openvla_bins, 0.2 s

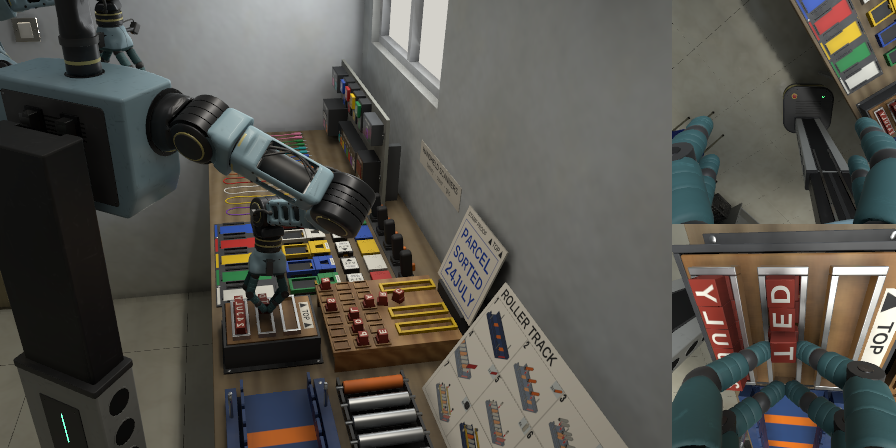R -159 183 1416, -7 96 28, 98 1 21, 15, tips 19 -16 130, 19 15 131, -19 8 128, -19 -6 128. L -519 -339 1498, -2 87 49, 91 22 -36, 112, tips 19 66 131, 19 -66 131, -19 -66 131, -19 66 131. Base. Camera 911, 2 -87 -49

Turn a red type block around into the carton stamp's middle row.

130 130 130 128 128 128 0 128 128 128 128 128 128 128 128 128 128 128 128 128 128 128 128 128 128 255 128 128 128 128 128 128 128 128 128 128 128 128 128 128 128
